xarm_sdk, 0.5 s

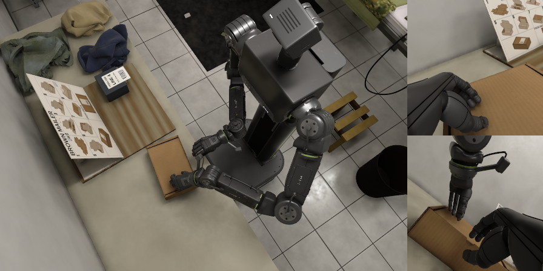R 374 12 909, 63 -2 -78, 77 -10 62, 22, tips 13 23 105, 17 56 106, 3 59 106, -10 57 102, -23 58 92. L 495 37 914, -4 -47 -88, -99 11 -1, 24, tips 12 -19 105, 17 -56 105, 3 -56 106, -11 -57 102, -23 -58 92. Base. Camera 601 325 2189, -21 -28 -94, -85 53 3
right.set_servo_cartesian([374.1, 11.9, 908.9, 141.4, -2.9, 84.6])
right.set_gripper_position(233)
right.move_thumb(12.7, 22.9, 104.5)
right.move_index(17.4, 56.1, 105.6)
right.move_middle(3.1, 59.0, 106.0)
right.move_ring(-10.5, 56.5, 102.0)
right.move_little(-23.1, 57.7, 91.9)
left.set_servo_cartesian([494.9, 37.5, 913.8, -179.2, -28.1, -96.9])
left.set_gripper_position(252)
left.move_thumb(11.6, -19.3, 105.3)
left.move_index(17.4, -55.8, 105.3)
left.move_middle(3.2, -56.0, 105.7)
left.move_ring(-10.5, -57.2, 102.3)
left.move_little(-23.3, -58.1, 92.0)
base.move(0.0, 0.0, 0.0)

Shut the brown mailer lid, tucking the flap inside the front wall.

right.set_servo_cartesian([345.5, -54.4, 944.1, 130.6, -0.1, 83.3])
right.set_gripper_position(274)
right.move_thumb(12.7, 20.6, 104.5)
right.move_index(17.4, 57.8, 105.6)
right.move_middle(3.1, 58.4, 105.4)
right.move_ring(-10.5, 58.7, 102.0)
right.move_little(-23.1, 60.6, 91.9)
left.set_servo_cartesian([514.7, 58.6, 926.6, -180.2, -18.8, -118.5])
left.set_gripper_position(86)
left.move_thumb(13.3, -33.7, 101.6)
left.move_index(17.4, -50.1, 103.8)
left.move_middle(3.2, -51.7, 104.1)
left.move_ring(-10.8, -54.1, 102.4)
left.move_little(-23.3, -56.0, 92.0)
base.move(-0.1, -0.2, 0.0)
